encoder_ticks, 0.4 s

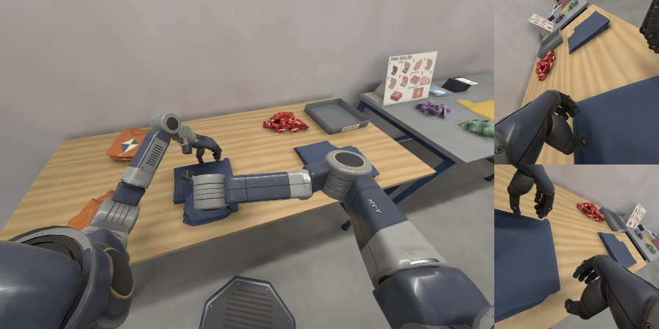R joints -12 78 -89 94 48 -110 120, 380 94 926, -4 2 -100, 94 -35 -5, 44, tips 15 17 124, 21 76 126, 4 76 125, -13 77 121, -28 79 109. L joints 45 53 -51 78 64 -85 -38, 555 241 912, -3 4 -100, -63 78 6, 44, tips 15 -17 125, 21 -77 126, 4 -77 126, -13 -77 122, -28 -79 109. Torso joints 571. Base. Head 9 49. Camera 111 14 1430, 65 10 -75, 15 -99 0
1917,2932,1030,3114,2596,796,3414,44,15,17,124,21,76,126,4,76,125,-13,77,121,-28,79,109,2565,2653,1467,2937,2772,1078,1613,44,15,-17,125,21,-77,126,4,-77,126,-13,-77,122,-28,-79,109,571,0,0,2048,2146,2603

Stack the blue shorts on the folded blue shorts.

1865,2963,993,2979,2693,812,3544,44,15,17,124,21,76,126,4,77,125,-13,78,121,-28,79,109,2460,2722,1471,2777,2836,1087,1472,44,15,-17,125,21,-77,126,4,-76,126,-13,-77,122,-28,-79,109,573,0,0,2048,2146,2602
